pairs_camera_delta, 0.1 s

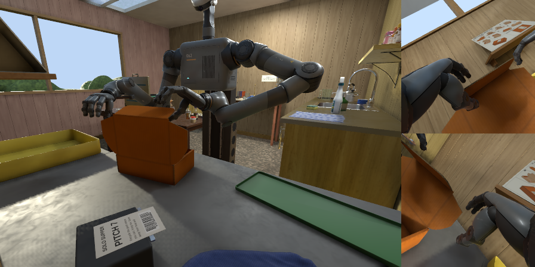R -383 -59 702, 2 95 -33, 4 -33 -94, 71, tips 17 3 123, 28 91 124, 6 91 125, -17 91 121. L -118 -81 606, -70 63 -34, 40 74 53, 58, tips 17 -9 124, 27 -85 125, 6 -82 124, -16 -83 121. Base. Camera 339, 1 -96 -27

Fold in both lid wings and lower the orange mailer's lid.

R: position x=+1 y=+0 z=+0 rotation rx=+0.0 ry=+0.0 rz=+0.1 grip=+1 thumb thumb_x=+0 thumb_y=+0 thumb_z=+0 index index_x=+0 index_y=+0 index_z=+0 middle middle_x=+0 middle_y=+0 middle_z=+0 ring ring_x=+0 ring_y=+0 ring_z=+0 | L: position x=+45 y=-2 z=-18 rotation rx=+0.3 ry=+0.0 rz=-0.1 grip=+2 thumb thumb_x=+0 thumb_y=+1 thumb_z=+0 index index_x=+0 index_y=+0 index_z=+0 middle middle_x=+0 middle_y=-3 middle_z=+0 ring ring_x=+0 ring_y=-2 ring_z=+0 | base forward=+0 left=+0 turn_left=+0.0
